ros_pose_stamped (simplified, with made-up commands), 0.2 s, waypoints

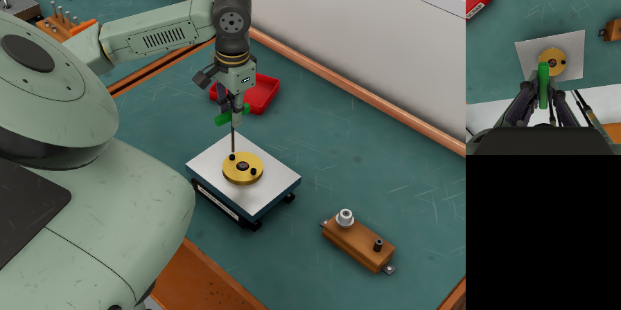R 601 1 214, -1 0 -100, -41 -91 0, 14. Base. Camera -151 -450 1006, 60 36 -72, 51 -86 -1
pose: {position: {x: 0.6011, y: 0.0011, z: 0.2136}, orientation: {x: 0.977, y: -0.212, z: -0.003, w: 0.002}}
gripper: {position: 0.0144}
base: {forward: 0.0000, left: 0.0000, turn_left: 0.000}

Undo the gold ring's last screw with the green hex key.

pose: {position: {x: 0.6023, y: 0.0041, z: 0.2136}, orientation: {x: 0.936, y: -0.351, z: -0.003, w: 0.001}}
gripper: {position: 0.0000}
